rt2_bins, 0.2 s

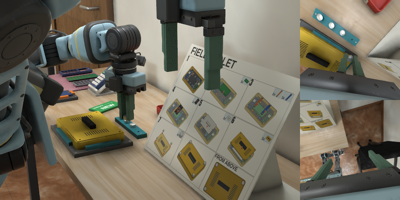R 364 -404 1102, -1 -1 -100, 0 -100 1, 110. L 490 170 836, -1 0 -100, 37 -93 0, 16. Base. Camera 21 -1011 1283, 40 87 -31, 90 -43 -3

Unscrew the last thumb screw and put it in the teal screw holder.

0 128 128 128 128 128 128 0 140 134 128 128 128 47 233 128 128 128
